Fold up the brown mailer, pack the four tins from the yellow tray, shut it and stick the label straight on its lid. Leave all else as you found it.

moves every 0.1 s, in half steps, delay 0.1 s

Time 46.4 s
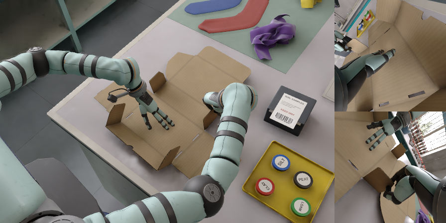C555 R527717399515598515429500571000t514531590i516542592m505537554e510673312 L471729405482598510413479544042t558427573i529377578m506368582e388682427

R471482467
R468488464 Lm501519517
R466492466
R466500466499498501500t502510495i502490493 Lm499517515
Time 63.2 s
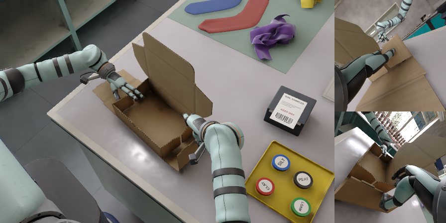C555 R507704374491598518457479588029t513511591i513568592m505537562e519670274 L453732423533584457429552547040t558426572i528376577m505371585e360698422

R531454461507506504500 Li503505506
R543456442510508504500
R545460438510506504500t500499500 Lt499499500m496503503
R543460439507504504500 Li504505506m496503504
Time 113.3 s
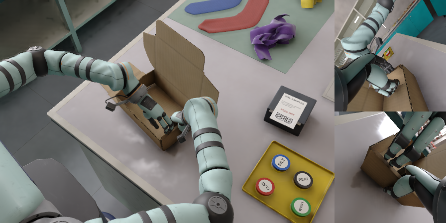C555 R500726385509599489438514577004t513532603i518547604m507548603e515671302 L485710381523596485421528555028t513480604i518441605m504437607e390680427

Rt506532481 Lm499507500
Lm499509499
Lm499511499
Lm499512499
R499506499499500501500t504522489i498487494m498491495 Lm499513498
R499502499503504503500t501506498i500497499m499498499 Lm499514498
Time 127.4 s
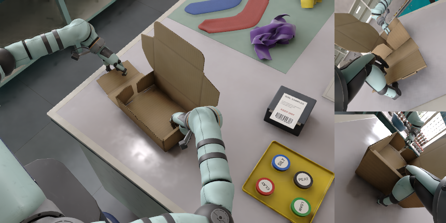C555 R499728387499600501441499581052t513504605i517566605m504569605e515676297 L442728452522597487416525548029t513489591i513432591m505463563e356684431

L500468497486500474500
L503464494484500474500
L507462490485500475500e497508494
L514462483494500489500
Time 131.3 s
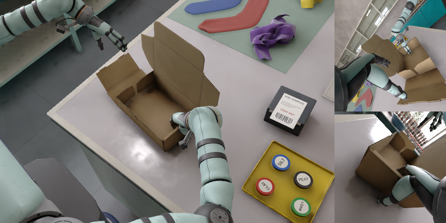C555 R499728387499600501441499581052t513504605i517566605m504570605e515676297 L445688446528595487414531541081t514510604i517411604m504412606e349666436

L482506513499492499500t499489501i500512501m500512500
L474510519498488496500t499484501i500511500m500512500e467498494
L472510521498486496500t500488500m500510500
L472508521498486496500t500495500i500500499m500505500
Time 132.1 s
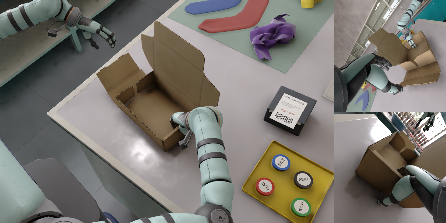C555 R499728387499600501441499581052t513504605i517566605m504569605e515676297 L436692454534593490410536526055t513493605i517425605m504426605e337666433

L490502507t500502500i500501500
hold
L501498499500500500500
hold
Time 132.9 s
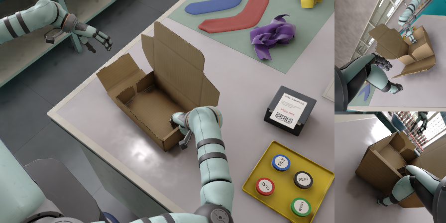C555 R499728387499600501441499581052t513504605i517566605m504569605e515676297 L431701457537593491410538521052t513493605i517428605m504428605e333669431

L490572499500498497500
L497568494498498496500
L508556483498500496500
L527538465498504493500
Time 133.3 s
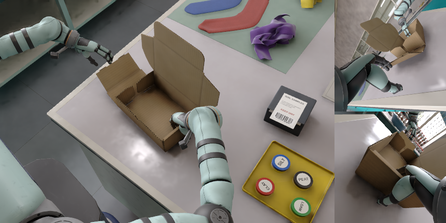C555 R499728387499600501441499581052t513504605i517566605m504569605e515676297 L430717456539592491410540519052t513493605i517428605m504428605e333679427

L537508461498508487500e517524494
L534474466497512486500e518510501
L532458469497514486500
L533458468495516487500
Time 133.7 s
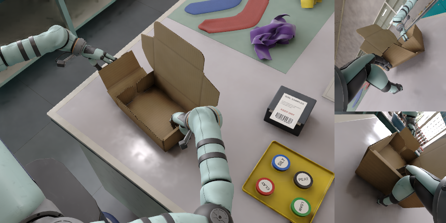C555 R499728387499600501441499581052t513504605i517566605m504569605e515676297 L437716448546587486416549525052t513493605i517428605m504428605e336685425

L537466466494516486500m500499500
L538474465494516486500
L540482463495516487500
L541490462494516486500i501498500
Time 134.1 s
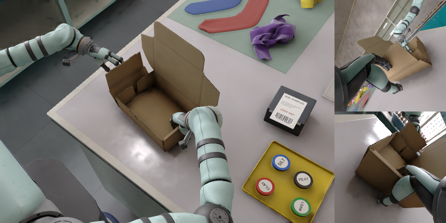C555 R499728387499600501441499581052t513504605i517566605m504569605e515676297 L446710441553582477425558532052t513493605i517429605m504428605e342688426

L540500461494516486500
L540504461493516488500
L533506468494514492500
L522504479500510497500
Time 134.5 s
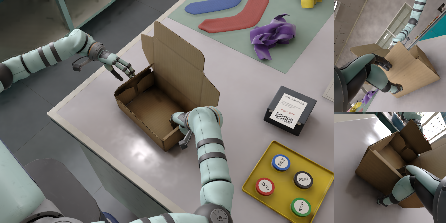C555 R499728387499600501441499581052t513504605i517566605m504569605e515676297 L455710432557575466436567538053t513493605i518427605m504428605e351694424

L515502487504506504500
L512502487507504510500
L511502488507504512500
L511504488507504512500
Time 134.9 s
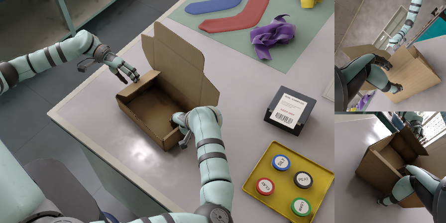C555 R499728387499600501441499581052t513504605i517566605m504569605e515676297 L458711429553578465435563543052t513493605i518428605m504428605e356694425

L508504491506502508500e510484512
L504502496503502506500
hold
Li500501500
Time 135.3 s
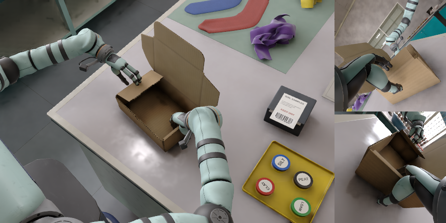C555 R499728387499600501441499581052t513504605i517566605m504569605e515676297 L459711428548581467433558546053t513493605i518427605m503428605e358690427

L501502499
L504504498503500503500
L508506497506502508500
L513508495510504512500
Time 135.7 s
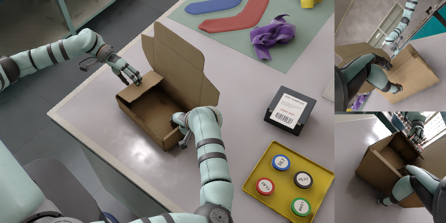C555 R499728387499600501441499581052t513504605i517566605m504569605e515676297 L459712428546583468432557547052t513493605i518428605m504428605e358690428

L515508492512504517500
L517510491513504518500
L518514490515504519500m500501501
L514512491510504515500
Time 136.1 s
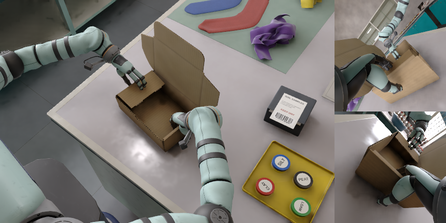C555 R499728387499600501441499581052t513504605i517566605m504570605e515676297 L463714426535590474428544554053t513493605i518428605m504427605e363686430

L506504497504502507500i499500500
L500500500
Lm499502500
hold
L500506500503500503500i501500500
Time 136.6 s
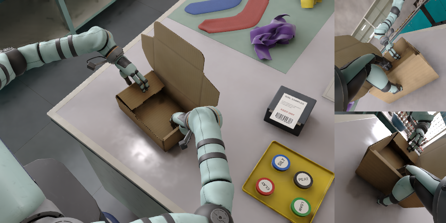C555 R499728387499600501441499581052t513504605i517566605m504570605e515676297 L464715426530592477427538556053t513493605i517428605m504427606e366684431

L503516503506502508500m500503499
L503520506507504510500
L503518506509504511500
L502514504507504510500
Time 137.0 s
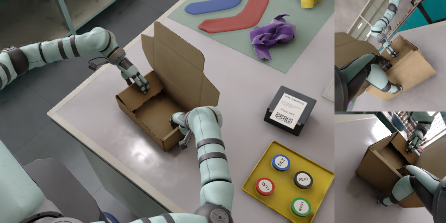C555 R499728387499600501441499581052t513504605i517567605m504570605e515676297 L464718426526594479426533559052t513493605i518428605m503428605e368684431

hold
hold
hold
L504506501507504507500t500495500i500505500m500500501
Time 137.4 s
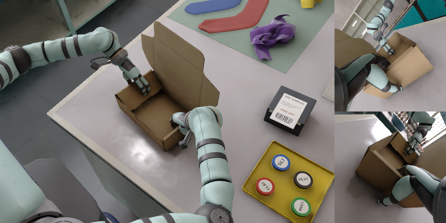C555 R499728387499600501441499581052t513504605i517567605m504570605e515676297 L464720427521596482426528561052t513493605i518428605m503428605e370683431

L507510501513510515500
L506512503515508516500i499500500
L503512500515502516500t500496500
L499510501513500515500t500496500
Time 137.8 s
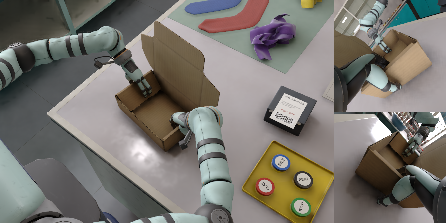C555 R499728387499600501441499581052t513504605i517567605m504570605e515676297 L465722427512599488427517567047t513489605i518430605m503428606e374680432

L497506503510500510500t500496500
L497506503507500507500t500496500
L497506503504500504500
L496504502t500497500
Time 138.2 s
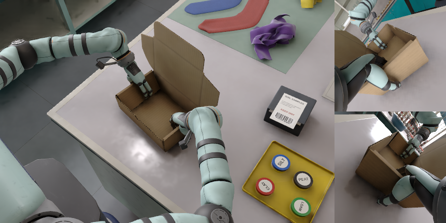C555 R499728387499600501441499581052t513504605i517567605m504570605e515676297 L465725428504600496426505567044t513485605i517429605m503428606e377678432

L494502503t500497500
L496500504t500497500i501500500
L497500503t500497500
L497500503t500497500
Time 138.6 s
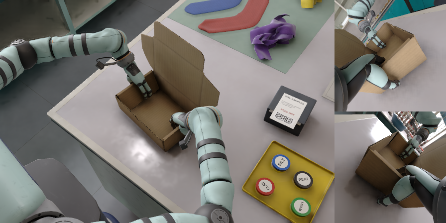C555 R499728387499600501441499581052t513504605i517567605m504570605e515676297 L464725429503600497426505567041t513481605i517428605m503427606e376678432

L496498504t500497500
Lt500497500
L496496502t500497500m500501499
L494494503499500499500t500497500m500501499
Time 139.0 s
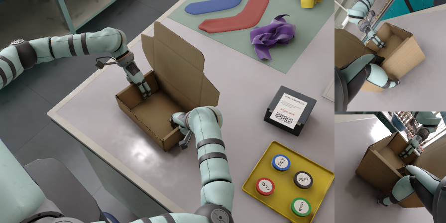C555 R499728387499600501441499581052t513504605i517567605m504570605e515676297 L463725429503600497426505567038t513478605i518428605m503427606e376678432

L496492504496500496500t500497500m500501500
L496492504491500492500m500501500
L496492504491500489500t499498500i500501500m500501500
L496492504491500489500t499497500m500501500
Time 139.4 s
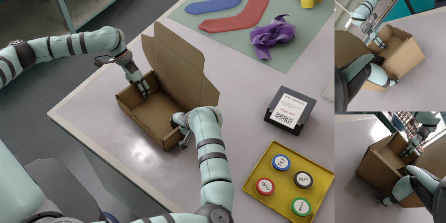C555 R499728387499600501441499581052t513504605i517567605m504570605e515676297 L463724430507600493427509567035t513474605i518428605m503426605e375679432

L497492503490500490500m500501500
L496496502493500493500t500497500m500501500
L497500500494500495500t500497500i500501500m500500499
L499500501496500496500t500497500
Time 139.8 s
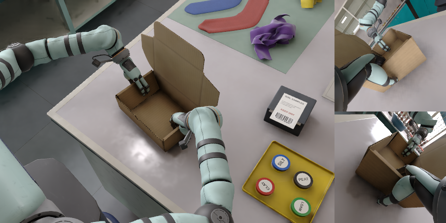C555 R499728387499600501441499581052t513504605i517567605m504570605e515676297 L463723430514598487428519566033t513472605i518427605m503426606e372681432

Lt500497500
Lt500496500
Lt501494498i499505500m500503500
L499498499501500501500t502480491i499516499m500509500
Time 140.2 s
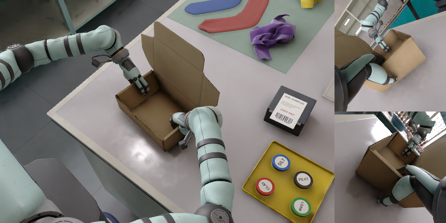C555 R499728387499600501441499581052t513504605i517567605m504570605e515676297 L463723430516598485428521566031t513469605i518427605m503425605e372682431

L501498496510502510500t505468480i499526495m500514498
L505496494518504519500t506466477i499527494m500513498
L508496491521504522500t506466477i499525493m500511497
L507498493523504522500t506465477m500510498
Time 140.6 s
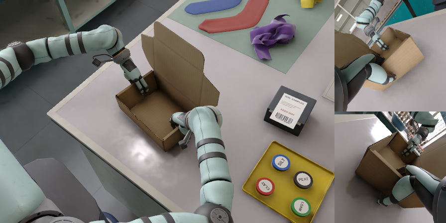C555 R499728387499600501441499581051t513504605i517566605m504569605e515676297 L462724430508599492428511568018t513464603i517434605m503432604e374679432

L505500494522504521500t506464476i500523494
L503502497516504518500t506463475
L501504499510504512500
L499504499507504507500t506462474i500521495m501507500
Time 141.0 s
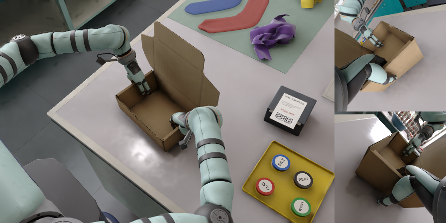C555 R499728387499600501441499581052t513504605i517566605m504570605e515676297 L463723430494600506430492570018t513466604i517436604m503434603e380674433

hold
L497504500503502506500
hold
L497504500
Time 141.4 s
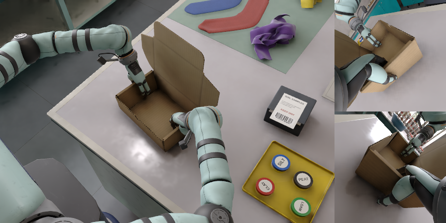C555 R499728387499600501441499581052t513504605i517567605m504570605e515676297 L463723430492599508431489572019t513466604i517436604m504434604e381673433

hold
L496504502
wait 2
L497500500499500499500
L496496499494500495500
L497492500491502492500
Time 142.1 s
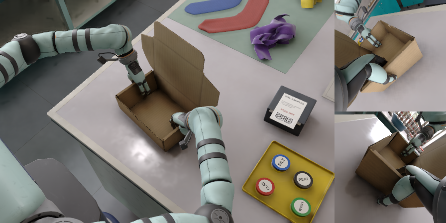C555 R499728387499600501441499581052t513504605i517567605m504570605e515676297 L463723430493600507431490572018t513466604i517436604m504434604e380673433

L499490499488502489500
L499490499487500488500
L500490497487500488500t504465475m500507498
L501494496
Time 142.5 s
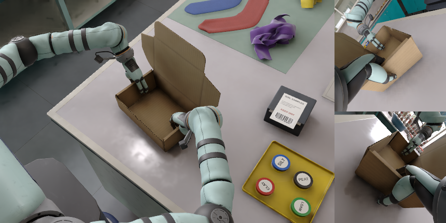C555 R499727387499600501441498581052t513503605i518566605m504569604e515676297 L462722430502600498431503572014t514463603i517437604m504436604e377676433

L503494494497500497500
L503494494497500497500t504469478
L505494491497502497500t505467478i500517494m500506499
L505494491t505468479
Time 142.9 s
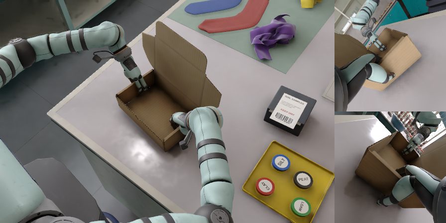C555 R500727387498600502441498581052t513503605i517566605m504569604e515676297 L462722431506600494431508572004t512458601i517443604m504441603e375677433

Lt505468478
Lt505467477
hold
L507494493
L508500494503502503500
L508504494509502508500
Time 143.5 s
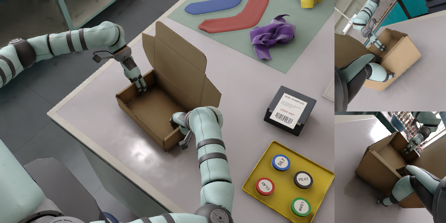C555 R500727387499600502441498581052t513503605i517566605m504569604e515676297 L462722431506600494431509572004t512458603i518443604m504441603e376677433

L508504494513502512500
L507504493515502514500e523480502
L505502491516502515500
L504504493516500515500
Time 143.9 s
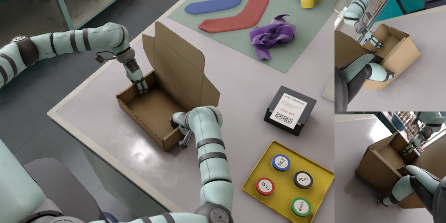C555 R499728387499600501441499581052t513503605i517566605m504568605e515676297 L462724431498600502432497573004t513458603i518443604m504442603e379674433

L505504494510500510500
hold
hold
R499466499t500502500i501503501
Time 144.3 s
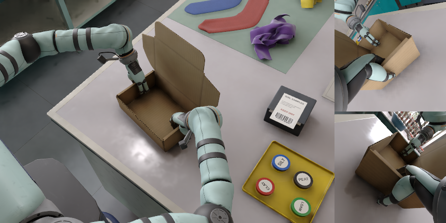C555 R499728387499600501441499581052t513504605i517566605m503569605e515676297 L462723431491599510432487572004t513459603i518443604m504442603e382672433

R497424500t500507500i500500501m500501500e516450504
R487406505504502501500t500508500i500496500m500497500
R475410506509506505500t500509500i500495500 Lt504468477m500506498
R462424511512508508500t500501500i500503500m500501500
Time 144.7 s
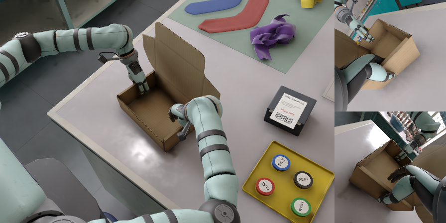C555 R498715388499600502442498581047t513509605i517567606m503569605e518668297 L463723431491599509432487573004t513458603i518443604m504441603e382672433

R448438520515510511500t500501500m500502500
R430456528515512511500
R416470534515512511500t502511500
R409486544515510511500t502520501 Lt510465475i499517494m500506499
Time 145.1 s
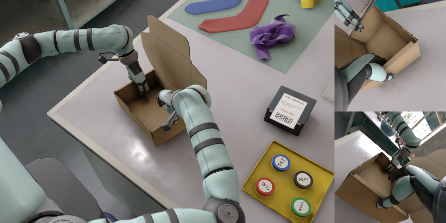C555 R488701391494599511449487585064t511493603i517569606m503570605e519664296 L462725432491599510432487572005t509460603i518445603m504441603e381672433

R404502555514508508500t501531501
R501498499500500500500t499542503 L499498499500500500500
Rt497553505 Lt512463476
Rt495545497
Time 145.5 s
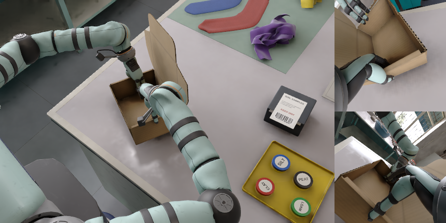C555 R479698394493599514454485587074t518484601i517570606m503570605e518662299 L461725434493600504432492573004t507462603i519449603m504442603e380673433

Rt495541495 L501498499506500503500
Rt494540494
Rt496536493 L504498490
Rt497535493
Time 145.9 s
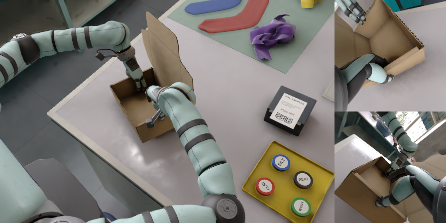C555 R481698392493599513453485587059t513499604i517570606m503570605e518662298 L460725435493600506432491573005t507462603i519448603m504442603e380673433

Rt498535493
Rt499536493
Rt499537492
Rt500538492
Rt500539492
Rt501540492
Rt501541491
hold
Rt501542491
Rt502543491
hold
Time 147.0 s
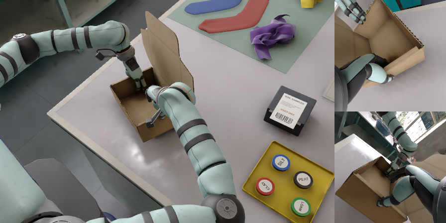C555 R481698392494599513453486587058t511500604i517570606m503570605e518662298 L460725436493600506432491572005t507462603i519448603m504442603e379673433

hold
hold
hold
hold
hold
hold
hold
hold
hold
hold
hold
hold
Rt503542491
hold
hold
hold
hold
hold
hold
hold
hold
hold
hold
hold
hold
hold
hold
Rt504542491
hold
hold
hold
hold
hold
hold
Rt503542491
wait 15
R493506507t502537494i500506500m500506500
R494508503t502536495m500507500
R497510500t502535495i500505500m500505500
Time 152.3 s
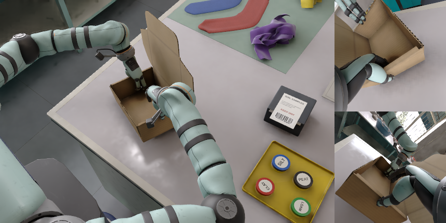C555 R482699392493599513453485587058t512500604i517571606m503571605e519662298 L460725436493600506432491572004t507462603i519448603m504442603e379673433

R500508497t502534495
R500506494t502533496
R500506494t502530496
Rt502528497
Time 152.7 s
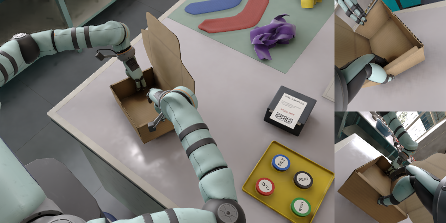C555 R482700391493599514453485587060t512504604i518576606m503576605e519663295 L460725435492599507432490572004t507462603i519448603m504442603e380673433

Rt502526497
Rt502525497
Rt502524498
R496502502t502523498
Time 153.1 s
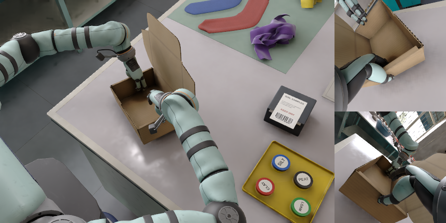C555 R483701390493599514453484587058t512505604i518576606m503576605e519663294 L460725435492599507432489572004t507462603i519448603m504442603e380673434

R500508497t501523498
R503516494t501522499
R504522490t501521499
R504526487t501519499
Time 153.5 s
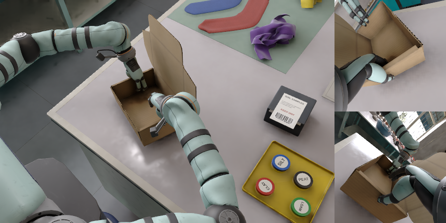C555 R484703388493599514453484587057t513507605i518576606m503576605e519664293 L460725435492599508432489572004t507461603i519448603m504442603e380672433

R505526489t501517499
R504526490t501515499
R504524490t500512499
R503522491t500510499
